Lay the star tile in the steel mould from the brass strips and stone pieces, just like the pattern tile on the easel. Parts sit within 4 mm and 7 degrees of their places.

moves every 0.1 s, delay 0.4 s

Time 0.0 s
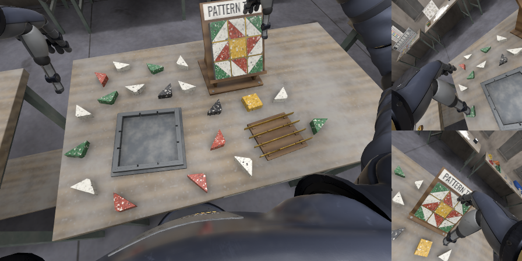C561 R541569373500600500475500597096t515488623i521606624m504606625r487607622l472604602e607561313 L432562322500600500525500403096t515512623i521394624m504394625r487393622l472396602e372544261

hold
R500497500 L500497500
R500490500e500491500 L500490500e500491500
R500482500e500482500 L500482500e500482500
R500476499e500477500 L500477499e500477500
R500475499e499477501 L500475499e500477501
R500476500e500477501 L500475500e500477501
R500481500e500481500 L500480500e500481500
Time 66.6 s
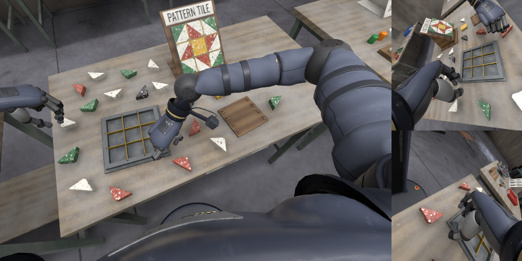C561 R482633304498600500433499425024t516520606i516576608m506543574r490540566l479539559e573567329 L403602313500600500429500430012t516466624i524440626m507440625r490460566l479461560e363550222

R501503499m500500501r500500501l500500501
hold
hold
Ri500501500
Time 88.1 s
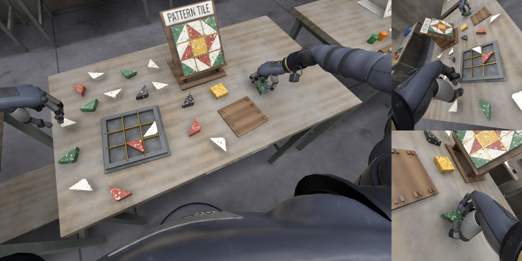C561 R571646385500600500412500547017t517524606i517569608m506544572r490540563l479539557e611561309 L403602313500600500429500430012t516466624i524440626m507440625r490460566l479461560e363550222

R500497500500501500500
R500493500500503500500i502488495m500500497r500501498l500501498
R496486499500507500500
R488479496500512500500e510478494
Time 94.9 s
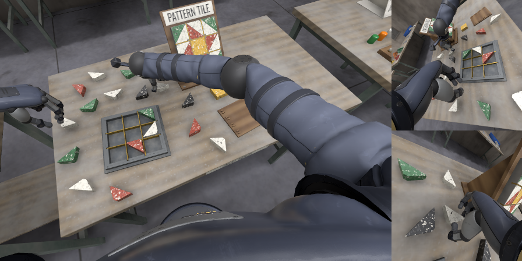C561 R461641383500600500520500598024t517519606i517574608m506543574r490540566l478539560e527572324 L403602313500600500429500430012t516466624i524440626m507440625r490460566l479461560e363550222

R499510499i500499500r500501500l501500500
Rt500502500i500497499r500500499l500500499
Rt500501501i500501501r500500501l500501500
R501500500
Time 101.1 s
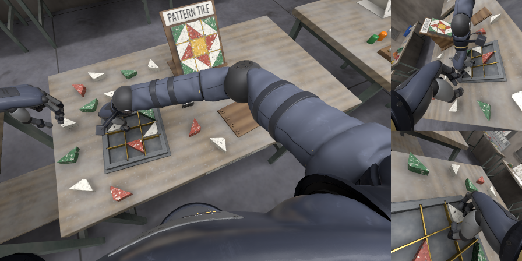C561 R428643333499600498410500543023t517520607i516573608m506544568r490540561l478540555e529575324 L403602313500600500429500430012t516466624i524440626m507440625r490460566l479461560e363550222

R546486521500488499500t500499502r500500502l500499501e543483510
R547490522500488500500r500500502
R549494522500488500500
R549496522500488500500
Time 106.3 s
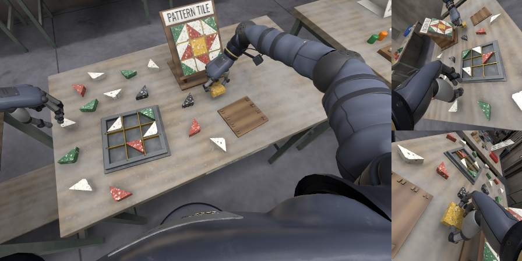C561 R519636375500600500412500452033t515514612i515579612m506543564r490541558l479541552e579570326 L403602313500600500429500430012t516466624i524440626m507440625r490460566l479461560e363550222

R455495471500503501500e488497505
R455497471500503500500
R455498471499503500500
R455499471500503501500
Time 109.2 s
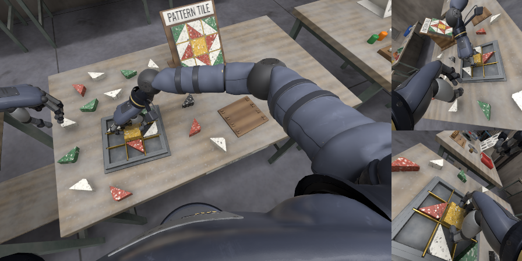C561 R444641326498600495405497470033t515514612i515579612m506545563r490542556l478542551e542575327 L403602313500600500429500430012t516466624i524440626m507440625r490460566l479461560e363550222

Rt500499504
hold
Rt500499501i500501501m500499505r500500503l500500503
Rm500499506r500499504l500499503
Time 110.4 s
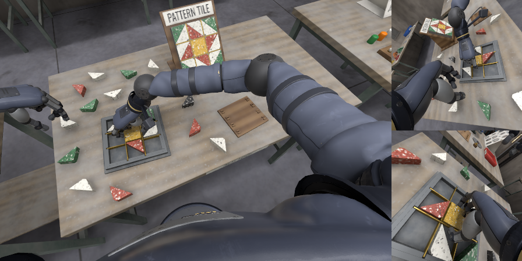C561 R443643325501600502405502470040t515509617i515584618m506544571r490541562l478541556e541574327 L403602313500600500429500430042t515491627i521411628m505458599r490460566l479461560e363550222

hold
R500497500500501500500r500499501l501499501 L501499503500497500500t501488501i500508502
R500491500500502500500 L501497507500491500500t501484500i500512502
R505484501500505500500t500506492i501492490r500499501l501499501 L503495516500487500500t500486498i500512501
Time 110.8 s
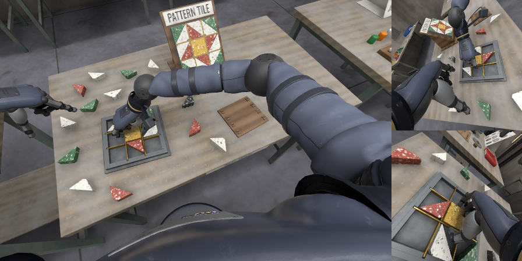C561 R443643325501600502405502470040t515509617i515585618m506544573r490541564l478541557e541574327 L403602313500600500429500430071t515511623i515394624m506458577r490460566l479461560e363550222

R513479502500509500500t501509494i501493496 L505492528500484500500t500490492i500511494
R524475506500513500500t500506499i500495500m500500499r500500499l500500499e528477510 L506492540500482500500t500488485i500511489
R536474508499514500500t500502495i500498496m500500501r500500501l500500501 L507495549500482500500t501490486i501512483
R543475510499514500500t500500495i500499494m500500501 L508501554500482501500t501492491i501510488
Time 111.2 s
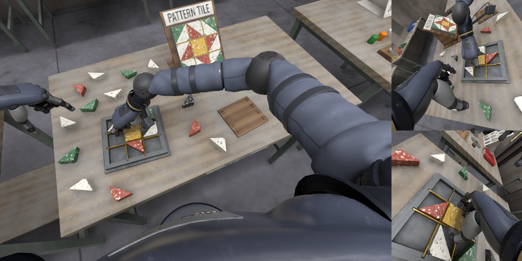C561 R444640325501600502404502472040t515509617i515585618m506544574r490541565l478540559e542573328 L404601315500600500435500424053t516498624i515405626m506456574r490460566l479461560e364550223

R546479510499514500500r500500501 L508509555500482501500t500495496i500502497e513505550
R547481510500515500500t501503498i501498498 L508518552501482501500t500494498i499499503m500500499r500500499l500500499e516508547
R547482511500515500500i501496499m500500499r500500499l500500499 L508526547501482501500t500499499i500499500m499500500r499500500l500501500e518514541
R547482510499514500500t500507499i501492498m500500497r500500497l500500498 L509535541501482500500t500499499i500502497m500500499r500500499l500500499e520517537
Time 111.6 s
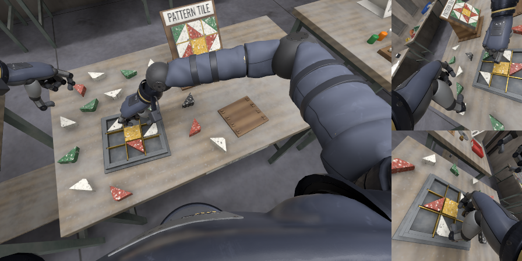C561 R456629328501600501400501491028t516517609i516576611m506544574r490540566l478539559e554564332 L406599334501600499457500410031t516484609i516421611m506456574r490460566l479461560e365552236

R547482510499514500500t500501500i500499500m500499500r500500499l501500500 L509542536501482501500t500499499i501504497m500500497r500500497l501500497e522519534
R548483511500514499500m500500501r500500501 L509548530501482501500t500498500e523522530
R548483511500514499500l500500501 L509551525501482501500t500497500i500503499m500500497r500500497
R548482510500514500500 L509548519501482501500t500502501i500501500m500500503r500500503l500500503
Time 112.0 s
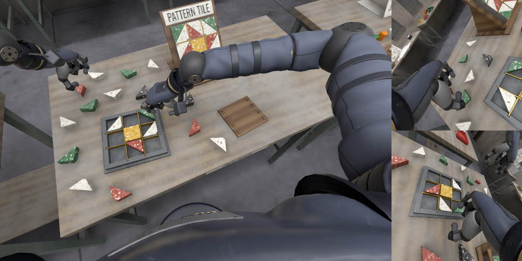C561 R479620333501600500401500516022t516520606i517572607m506544573r490540565l478539559e581557329 L410610358501600499487500401025t516480606i516423609m506456574r490460566l478461559e373558261

R548482510499514500500 L507543513500481501500r500500502l500500503
R547483510499514500500 L505534508500482500500r500500502l500500502
R546483510500514500500 L503523504501485500500r500499501l500500501
R543484510500514500500 L500512501501489501500
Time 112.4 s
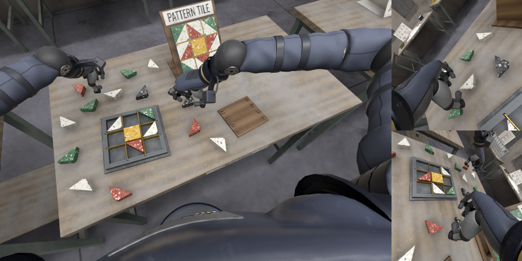C561 R497613338501600501406500535023t516520606i517573607m506544574r490540566l479539560e596553322 L413628369500600500510500401021t516477606i516426608m506456571r490460562l479461556e381566270

R537487508500514499500e523489475 L499505500
R527490506500514499500e515491482 L500501500
R517493504500513500500e509497488
R509497502500509500500
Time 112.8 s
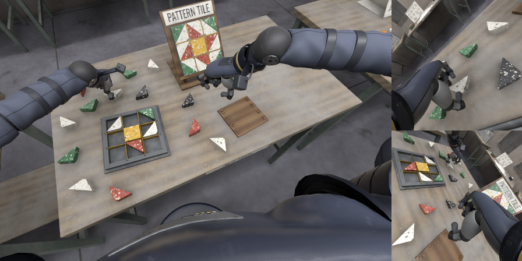C561 R518605343500600500416500554024t516520606i517574607m506544574r490540566l478539560e614549309 L415640372501600500534500406024t516480607i516426608m506456574r490460565l479461559e390574276

R504499501500504500500
hold
hold
hold
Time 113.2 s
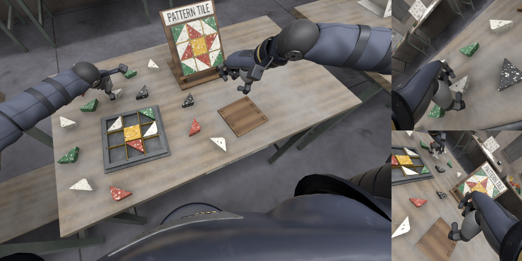C561 R529601345500600500429500571024t516520606i517574607m506544574r490540566l478539560e622546300 L415641372500600500537500407024t516480607i516426608m506456574r490460566l479461560e391575277

L499505499
L499510499t500499500i500501500
L500512500t500496499i500504499m500500499l500500499e503501502
L500510500t500499500i500501500m500501500l501500500e502499502
Lt501496499i501504499m500500499r500500499l500500499e501500501
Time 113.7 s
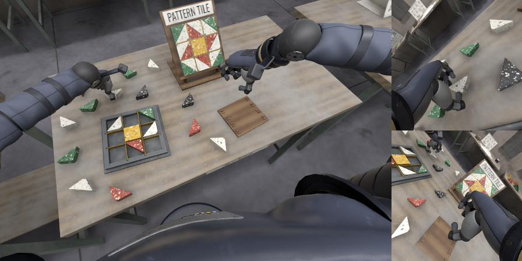C561 R529601345500600500430500571024t516520606i517574607m506544574r490540566l478539560e622546299 L415641372500600500536500407024t516480607i516426608m506456574r490460566l479461560e391576277

L500502500t501500500i500499500m500500501r499500500l500500501
L500500500t500501500
Li500504501r500500501
hold
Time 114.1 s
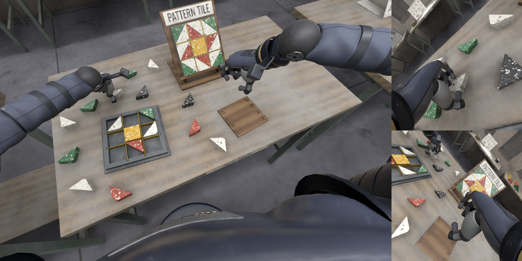C561 R529602345500600500430500571024t516520606i517574607m506544574r490540566l478539560e622546299 L415646372500600500536500407021t516478606i517429608m506457574r490459566l479461559e392576277

hold
Lt500497500i500501499m500500499l500500499
Lt501493499i501505497m500500497r500500497l500500497
Lt501489497i502509495l501500497
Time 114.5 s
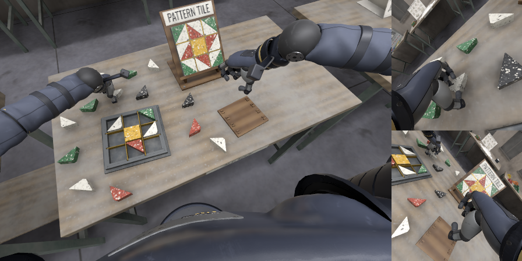C561 R529602345500600500430500571024t516520606i517574607m506544574r490540566l478539560e622546300 L415646372500600500536500407021t517478606i517429608m506456575r490460566l479461560e392576277

Lt500492497i501508496m500500497r500500497
Lt501489497i502510496m500500497r500500497l501499497
Li502511496m500500497r500500497
Lt501489496i502512495m500500497r500500497l500500498
Lm500500497r500500497l500500498
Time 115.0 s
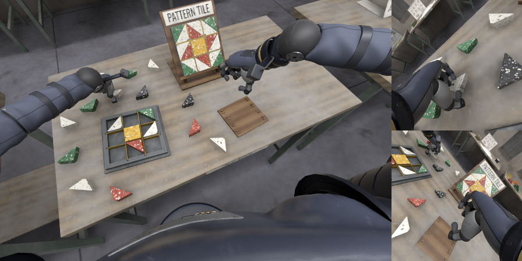C561 R529602345500600500430500571024t516520606i517574607m506544574r490540566l478539560e622546300 L415646372500600500536500407018t517477606i517432608m506456572r490460564l479461557e392576277

L500500500
L500496500499502500500m500500497r500499497l500499498
L501491499499505500500
L505482495500510500500m500500497l500499498
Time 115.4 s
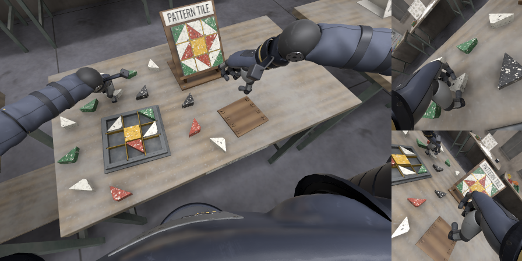C561 R529602345500600500430500571024t516520606i517574607m506544574r490540566l478539560e622546300 L415646372500600500536500407018t517476607i517432608m506456568r490460560l479460555e392576277

L511475490501515500500m500499498r499499499
L522472480500518500500
L532474472500518499500
L538482466500519499500r500498499l500499500
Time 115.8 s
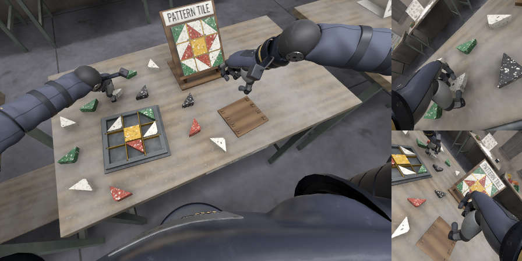C561 R529602345500600500430500571024t516520606i517574607m506544574r490540566l478539560e622546299 L415643371500600499531499405018t518476607i517432608m506456565r490459557l478459552e390574276

L541491464499519500500
L542499463499519500500e494498493
L541504463499519499500
L536508468500519499500
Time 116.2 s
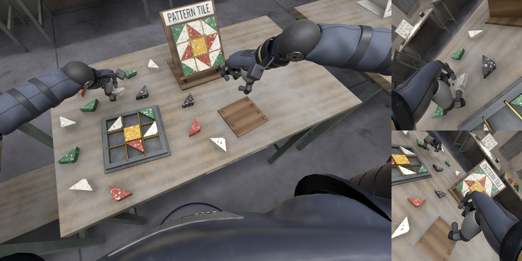C561 R529602345500600500430500571024t516520606i517574607m506544574r490540566l478539560e622546299 L424633364500600500509500400018t518476607i517432608m506455563r490458556l478459551e384571272

L528512474500519500500
L518511484499517500500
L509509492499514499500
L503505498500508499500t499488495
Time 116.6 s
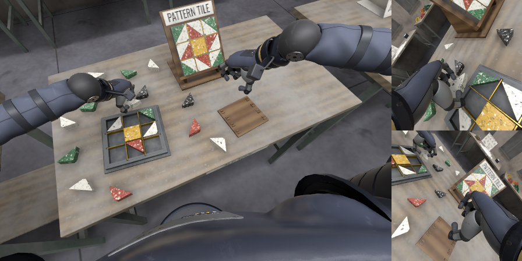C561 R529602345500600500430500571024t516520606i517574607m506544574r490540566l478539560e622546299 L442631348500600500480500402018t518476607i517432608m506455563r490457556l478458551e381570267

hold
hold
hold
L500502500499500499500
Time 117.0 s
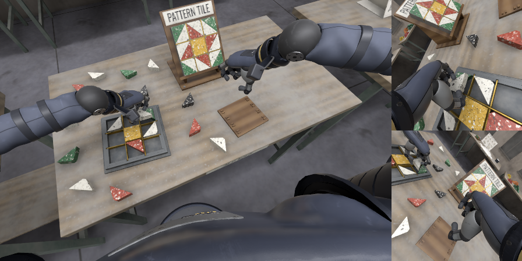C561 R529601345500600500430500571024t516520606i517574607m506544574r490540566l478539560e622546299 L451636340500600500456500410018t518476607i517432608m506455563r490457556l478458551e381571267

L501504500498499497500
L501506499
L500506500
L500506500
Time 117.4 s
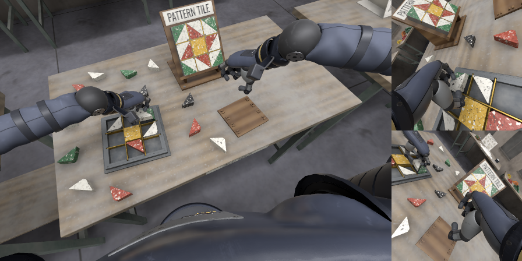C561 R529601345500600500430500571024t516520606i517574607m506544574r490540566l478539560e622546299 L451636340500600500454500411018t517476607i517431608m506455563r490457556l478458551e381571267

L501504501
L501504501
L500505500t500491497i502509496
L500505499t500497499i501503499
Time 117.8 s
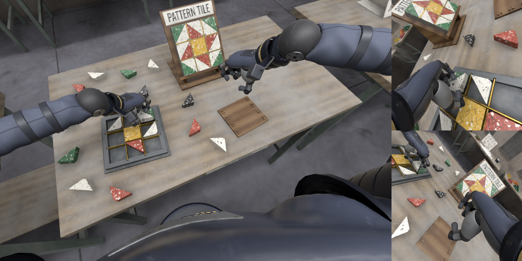C561 R529601345500600500430500571024t516520606i517574607m506544574r490540566l478539560e622546299 L451639340503600498455500411018t517476607i517431608m506455563r490457556l478458551e381572266

L500504500t500501500i500499500
L500502500t500503500i499498500
Lt500504501i499496500
Lt500502500i499496500m500501504r500502503l501502502
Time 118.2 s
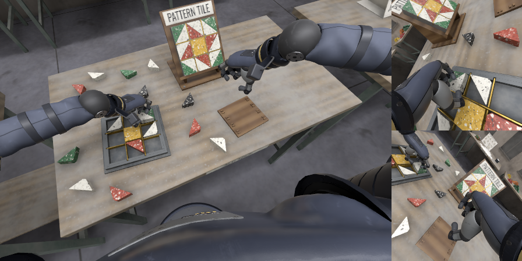C561 R529601345500600500430500571024t516520606i517574607m506544574r490540566l478539560e622546299 L451641341503600498455500411018t517476607i517431608m506455563r490457556l478458551e382574267

Li500497499m500502507r500501503l500501503
L500499500i500499499m500502507r500502506l501502505
L501493499500501500500m500500506l500501504
L504485499t500501500i500499500m500499504e498490503
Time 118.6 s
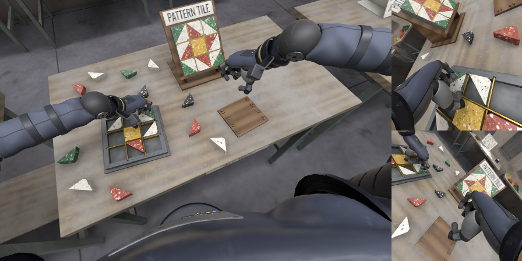C561 R529601345500600500430500571024t516520606i517574607m506544574r490540566l478539560e622546299 L452642341503600498455500411023t516479607i517428608m506455563r490457556l478458551e382574267

L514480496500503501500m500499503r500500502l500500502
L527478491500504501500r500500502
L539480488500504500500r500500502l501500502
L547484486500504500500r500500502
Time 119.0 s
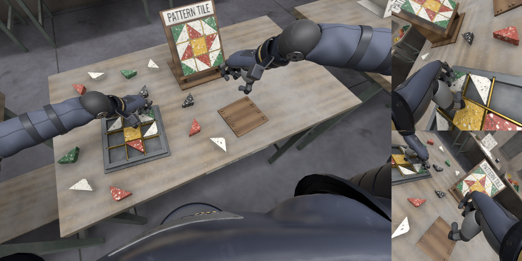C561 R529601345500600500430500571024t516520606i517574607m506544574r490540566l478539560e622546299 L452640340503600498454500411023t517479607i517427608m506457572r490459562l478460556e381572267

L550490484501505501500
L551495483501505501500r500501501l500501501e526508523
L551498483500504500500e530509524
L551499484500504500500e533510523
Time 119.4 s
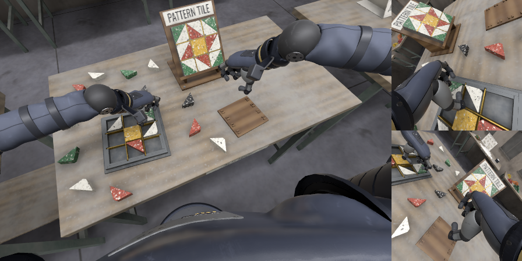C561 R529602345500600500430500571024t516520606i517574607m506544574r490540566l478539560e622546300 L462632337502600498450500413024t517480607i517426608m506456574r490459564l478460558e384571271

L552501484500504500500
L552503484500504500500
L550508483500505500500
L548512484501505500500
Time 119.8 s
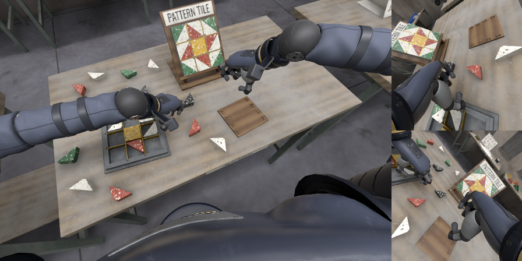C561 R529602345500600500430500571024t516520606i517574607m506544574r490540566l478539560e622546300 L485629330501600499444500417024t517480607i517426608m506456574r490460566l478461560e395575281

L542516486501504500500e537513508
L534519489501504500500
L522519493501504500500
L511516496500504500500
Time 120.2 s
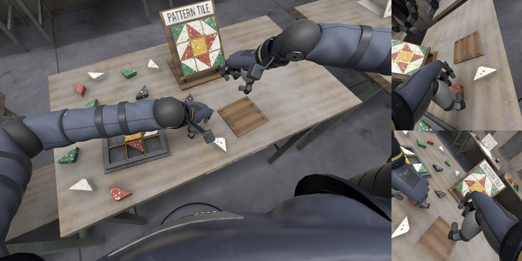C561 R529601345500600500430500571024t516520606i517574607m506544574r490540566l478539560e622546299 L507631323501600499439499421024t517480607i517426608m506456574r490460566l478461560e412581289

L504509498
hold
hold
hold
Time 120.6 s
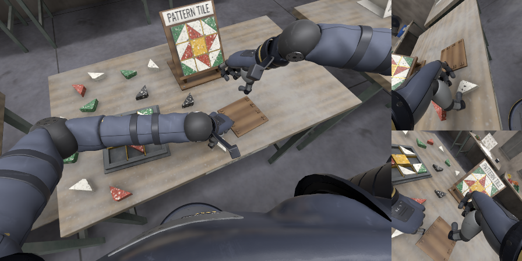C561 R529602345500600500430500571024t516520606i517574607m506544574r490540566l478539560e622546299 L523640319500600500433500426024t517480607i517426608m506456574r490460566l478461560e426587291

L499505500
L499510499500501500500t500499500
L499511499t500496499i500503499l501499499
L500509500t500498500i500502500l501500500
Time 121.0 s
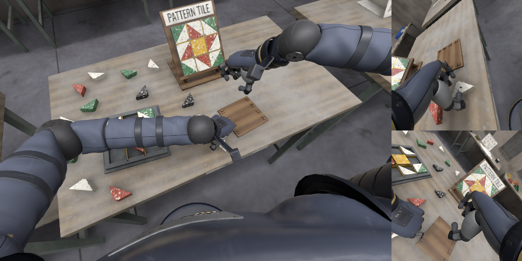C561 R529602345500600500430500571024t516520606i517574607m506544574r490540566l478539560e622546299 L524641318500600500432500427024t517480607i517426608m506456574r490460566l478461560e426587291

L500506500t500496499i500504499m500500499l500500499
Lt500501500i500500501m500500501l500500501
Lt500501500m500500501
Lt500502500i500503500
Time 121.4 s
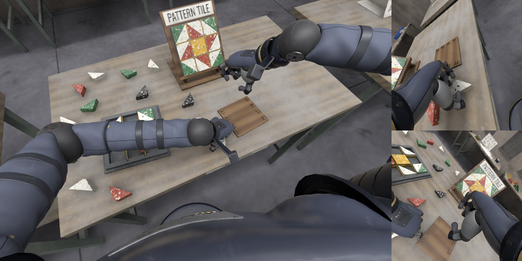C561 R529602345500600500430500571024t516520606i517574607m506544574r490540566l478539560e622546299 L523646318500600499432500427021t517478606i517428607m506456574r490460566l479461559e426589290

Li501505500
Li501505500
Li501505500
Lt500497500i500502499m500500499l500500499
Lt501493498i501505497m500500497r500499498l500500498
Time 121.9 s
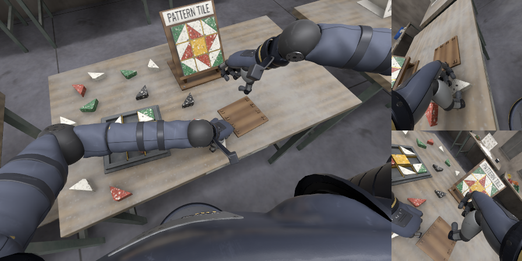C561 R529602345500600500430500571024t516520606i517574607m506544574r490540566l478539560e622546299 L524646318500600500432500427020t517478606i517430608m506456575r490460566l479461560e426590290

Lt501492498i501505497r500500497l501500497
Li501507497m500500497r500500497
Lt500492498i501510497m500500497r500500497l501500497
Li501510496m500500497r500500497
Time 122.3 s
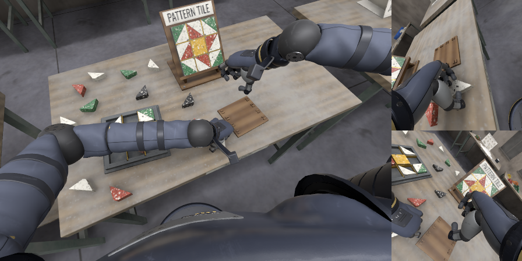C561 R529602345500600500430500571024t516520606i517574607m506544574r490540566l478539560e622546299 L524646318500600500432500427019t517479606i518433608m506456574r490460566l479461560e426590290

Lt500491497i502511495m500500497r500500497l500500498
Lm500500497r500499497l500500498
hold
L500499500t500489496i502513494m500500497r500499498l500499498
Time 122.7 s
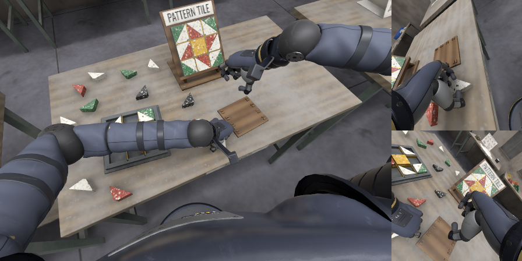C561 R529602345500600500430500571024t516520606i517574607m506544574r490540566l478539560e622546299 L524646318500600500432500427018t517477607i517432608m506456570r490460562l479461557e426590290

L499494500500499500500
L497488501501498500500
L489480504501497500500m500499498r499499498l500499499
L480474506500497500500e481484504
